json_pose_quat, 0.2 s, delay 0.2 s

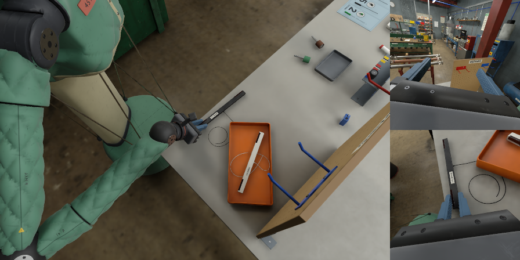R 480 -220 16, 50 52 -69, 72 -70 -1, 17. L 839 22 727, 45 -89 -7, -89 -45 -10, 110. Camera 603 -654 981, -14 39 -91, 99 12 -10
{"right": {"position": [0.480, -0.220, 0.016], "rotation": [0.157, -0.846, -0.356, -0.364], "gripper": 0.017}, "left": {"position": [0.839, 0.022, 0.727], "rotation": [0.327, 0.605, -0.413, 0.598], "gripper": 0.110}}

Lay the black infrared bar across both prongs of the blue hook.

{"right": {"position": [0.481, -0.221, 0.031], "gripper": 0.001}, "left": {"rotation": [0.327, 0.604, -0.413, 0.598]}}
